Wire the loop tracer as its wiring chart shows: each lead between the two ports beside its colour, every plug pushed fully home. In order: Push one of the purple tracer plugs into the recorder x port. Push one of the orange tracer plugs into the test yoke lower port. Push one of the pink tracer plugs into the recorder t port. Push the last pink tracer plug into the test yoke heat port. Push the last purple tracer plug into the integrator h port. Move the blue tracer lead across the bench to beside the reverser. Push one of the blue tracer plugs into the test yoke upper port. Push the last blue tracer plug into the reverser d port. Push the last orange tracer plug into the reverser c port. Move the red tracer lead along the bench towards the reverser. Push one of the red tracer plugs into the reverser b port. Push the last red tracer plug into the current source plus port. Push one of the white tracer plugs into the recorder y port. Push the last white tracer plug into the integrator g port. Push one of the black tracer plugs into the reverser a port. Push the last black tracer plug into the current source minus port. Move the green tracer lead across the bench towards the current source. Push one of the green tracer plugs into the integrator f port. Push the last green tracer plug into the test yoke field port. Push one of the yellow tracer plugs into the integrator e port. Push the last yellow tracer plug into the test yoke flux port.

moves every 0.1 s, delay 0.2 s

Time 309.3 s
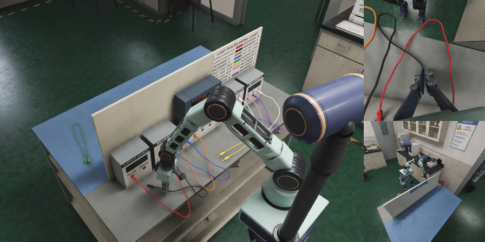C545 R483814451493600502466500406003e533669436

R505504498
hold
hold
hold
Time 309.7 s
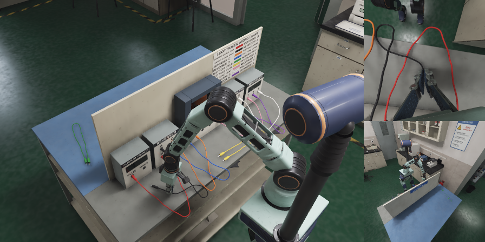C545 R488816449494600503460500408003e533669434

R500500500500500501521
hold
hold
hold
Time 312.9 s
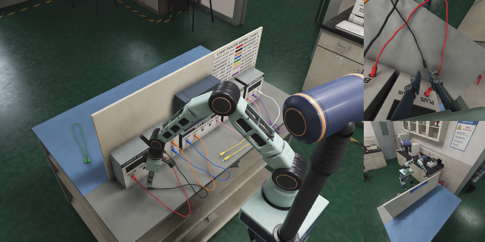C545 R466802456482598502490500400024e536668441

hold
hold
R500506499500500502500
R500512499500500504500
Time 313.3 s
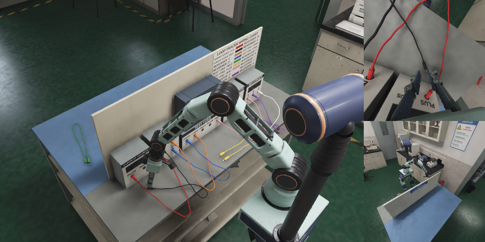C545 R466803456481598502490500400024e536669441

R500517499500500504500
R499518500500500504500
R499518500
R500516500
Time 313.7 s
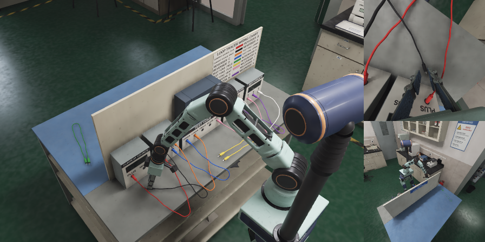C545 R465809455476597502490499400024e534671443

R500512500501501501500
R500508500
R500504500500500500500
R500502500
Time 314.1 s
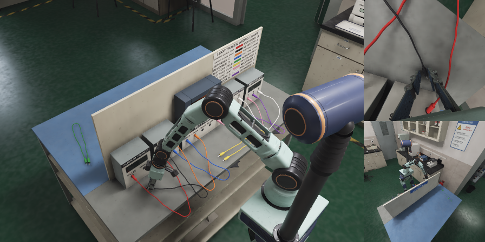C545 R465815455474597502490500401024e532675444

R500502500
hold
hold
R500501500500500500476
hold
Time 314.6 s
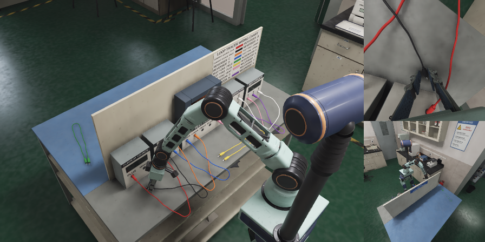C545 R465816455474597502490500401024e531675444

hold
hold
hold
hold
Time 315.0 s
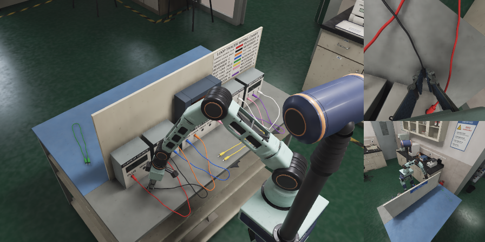C545 R465816455474597502490500401012e531675444

R500494500
R500482500
R500468500
R500457500
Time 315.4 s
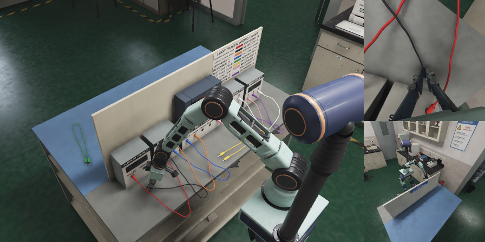C545 R465814455474597502490500401011e531675444

R502460500500505500500
R505472501500515500500
R506486501500523500500
R507497501500526500500
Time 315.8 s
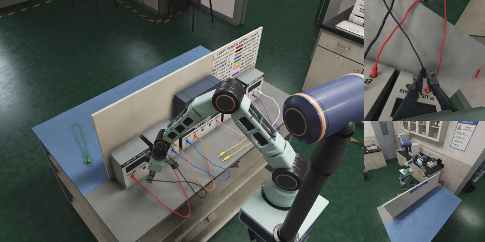C545 R466798456474596504484500401011e539665440

R507502503500527500500
R506503503501527500500
R503505505501525500500
R499506509501522500500
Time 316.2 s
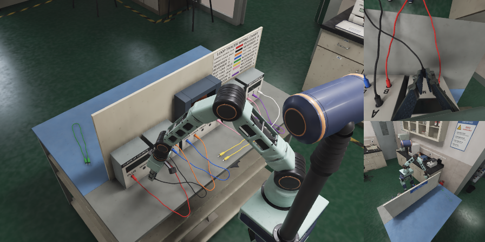C545 R469796457477596513448499415011e538661428

R494508513501516500500
R489508515501508500500
R490506511
R496503506
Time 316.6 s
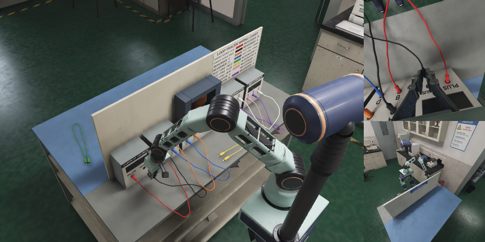C545 R468799461482596521426500433011e533665420

R499501501500500501500
R500500500
hold
R500500501
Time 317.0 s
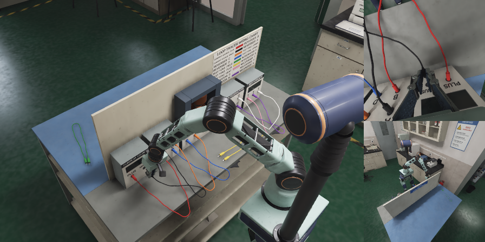C545 R466800463482596521425500434011e530668421

R498499503
R496499506
R494500508
R493500508
R493500508
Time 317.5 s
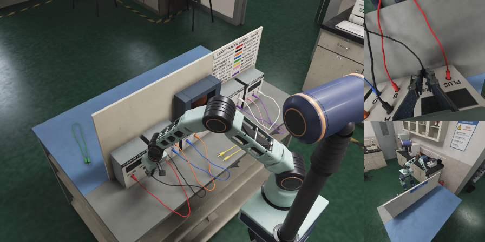C545 R465800464482596521425500434011e530668422

R493500508
R494500508
R492499509
R492500510
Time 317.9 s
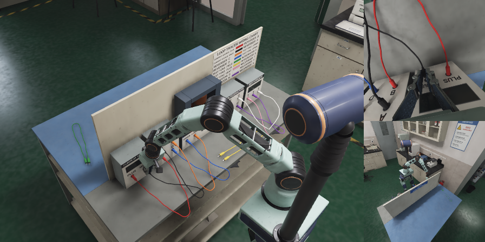C545 R462800467482596520425500434011e529670425

R492500510
R491500512
R492500511
hold
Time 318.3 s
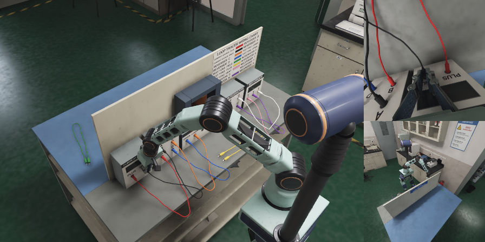C545 R460800470482596520425500433011e528672426

R493501509
R496501506
R499501503
R501501501
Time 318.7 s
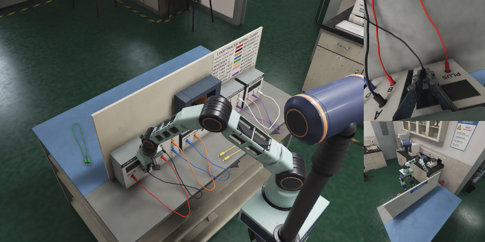C545 R460800470483597519425500433011e528672427

R502500500
R502500500
hold
hold
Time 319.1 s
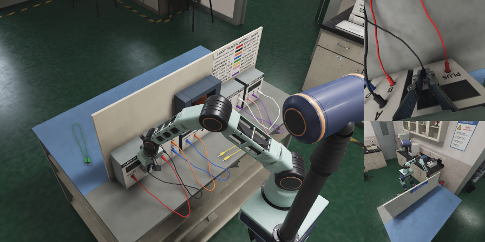C545 R460800470481596520425500433011e528671426

R502500500500500500514
R502500500500500500513
hold
hold
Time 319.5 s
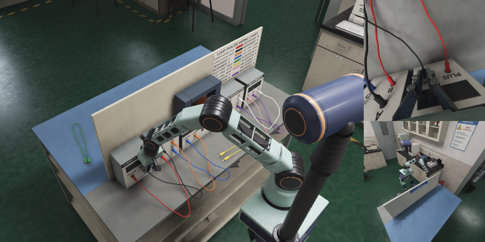C545 R461800470481596520425500433017e528671426

R500498499
R502488498
R506478496
R516471492500501499500
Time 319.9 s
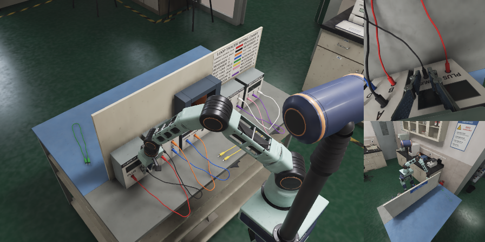C545 R461800469481596521425500433024e529671426

R526470490499503499500
R533469491499504499500
R537471494498504498500
R534474495498503498500
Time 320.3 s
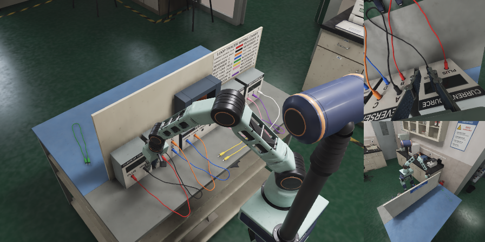C545 R469787466482596521424499435024e537662422

R530478496499503498500
R524484496499503498500
R517488498
R509493499499501499500
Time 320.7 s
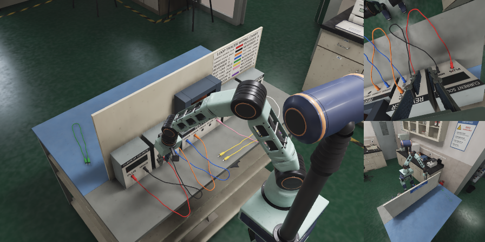C545 R483776464484597520421500439024e550651419

hold
hold
hold
hold
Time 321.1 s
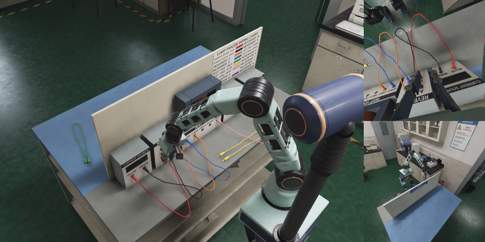C545 R486774463485597519420500440024e555648419

B500502500
B501506500
B502510500
B503513500
B503516500
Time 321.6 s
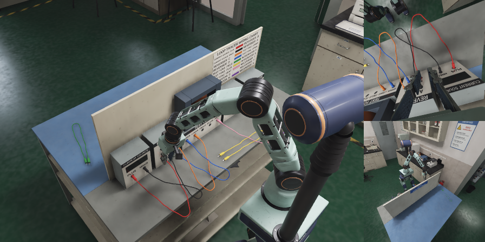C545 R486774463486597519420500440024e554648418

B504520499
B504524499
B505527500
B505529500
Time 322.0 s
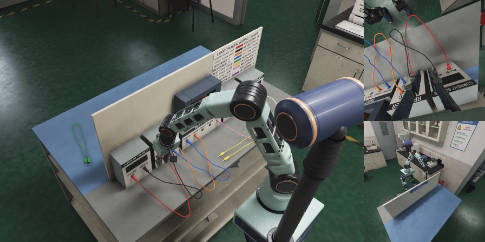C545 R480774459486597519420500440024e548648414

B506531499
B506533499
B506535500
B507536500
